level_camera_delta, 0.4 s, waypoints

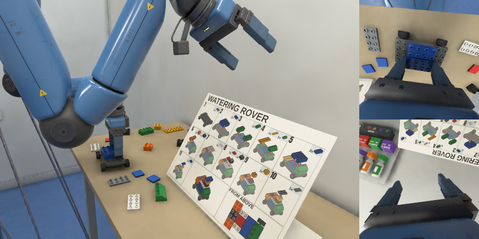R 145 38 554, 79 58 19, -50 44 75, 94. L -212 396 837, 0 100 0, -44 0 90, 63. Base. Camera 449, 1 32 95, 100 -3 0

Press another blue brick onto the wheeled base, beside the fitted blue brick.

R500500500 L499510500500500500490 B500500500
